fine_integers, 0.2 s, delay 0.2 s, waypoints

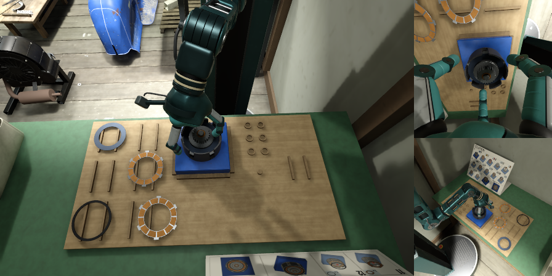R 391 -17 962, 0 0 -100, -95 30 0, 99, tips 0 -58 152, 50 29 153, -51 29 152. Base. Camera 645 93 1450, -45 -12 -89, -24 97 -1
39097,-1738,96177,18584,-25254,27,9942,0,-5754,15223,5033,2906,15255,-5055,2919,15239,0,0,0

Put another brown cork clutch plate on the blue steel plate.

41381,-5355,97022,16856,-26449,26,9886,0,-5777,15219,5065,2903,15262,-5071,2957,15248,-45,0,11
